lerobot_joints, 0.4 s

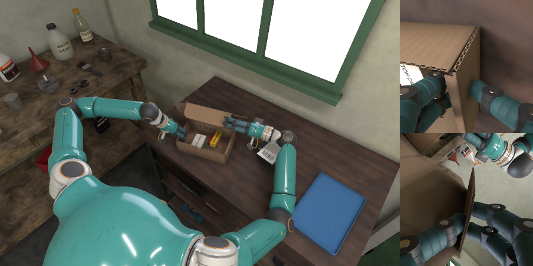R joints 68 34 -9 74 122 -75 -122, 590 -48 1005, -4 100 2, -82 -4 58, 0, tips 0 -7 145, 12 10 147, -12 4 146. L joints 93 74 -66 121 71 -64 -14, 529 148 871, 39 -26 -88, 1 96 -28, 4, tips 0 11 144, 12 -10 147, -12 -10 147. Torso joints 397. Base. Camera -66 -305 1735, 57 34 -75, 47 -88 -4
{"right_j1.pos": 68.0, "right_j2.pos": 34.4, "right_j3.pos": -8.8, "right_j4.pos": 74.0, "right_j5.pos": 122.2, "right_j6.pos": -75.0, "right_j7.pos": -122.0, "right_grip.pos": 0, "right_thumb_x.pos": 0.0, "right_thumb_y.pos": -7.3, "right_thumb_z.pos": 144.7, "right_index_x.pos": 11.5, "right_index_y.pos": 10.3, "right_index_z.pos": 147.4, "right_middle_x.pos": -11.5, "right_middle_y.pos": 4.0, "right_middle_z.pos": 146.0, "left_j1.pos": 92.6, "left_j2.pos": 74.0, "left_j3.pos": -66.0, "left_j4.pos": 121.1, "left_j5.pos": 71.2, "left_j6.pos": -64.1, "left_j7.pos": -13.9, "left_grip.pos": 3, "left_thumb_x.pos": 0.0, "left_thumb_y.pos": 11.1, "left_thumb_z.pos": 144.2, "left_index_x.pos": 11.5, "left_index_y.pos": -9.7, "left_index_z.pos": 146.8, "left_middle_x.pos": -11.5, "left_middle_y.pos": -9.8, "left_middle_z.pos": 146.6, "t1.pos": 396.8, "forward.pos": 0.0, "left.pos": 0.0, "turn_left.pos": 0.0}

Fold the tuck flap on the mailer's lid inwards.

{"right_j1.pos": 69.4, "right_j2.pos": 36.3, "right_j3.pos": -10.9, "right_j4.pos": 73.4, "right_j5.pos": 124.3, "right_j6.pos": -74.5, "right_j7.pos": -102.9, "right_grip.pos": 0, "right_thumb_x.pos": 0.0, "right_thumb_y.pos": 14.8, "right_thumb_z.pos": 131.6, "right_index_x.pos": 11.5, "right_index_y.pos": -14.1, "right_index_z.pos": 133.6, "right_middle_x.pos": -11.5, "right_middle_y.pos": -10.0, "right_middle_z.pos": 139.0, "left_j1.pos": 92.5, "left_j2.pos": 74.3, "left_j3.pos": -66.0, "left_j4.pos": 121.1, "left_j5.pos": 71.3, "left_j6.pos": -64.1, "left_j7.pos": -14.1, "left_grip.pos": 0, "left_thumb_x.pos": 0.0, "left_thumb_y.pos": -9.9, "left_thumb_z.pos": 133.1, "left_index_x.pos": 11.5, "left_index_y.pos": 11.3, "left_index_z.pos": 135.8, "left_middle_x.pos": -11.5, "left_middle_y.pos": 10.2, "left_middle_z.pos": 136.7, "t1.pos": 396.8, "forward.pos": -0.1, "left.pos": 0.0, "turn_left.pos": 0.0}
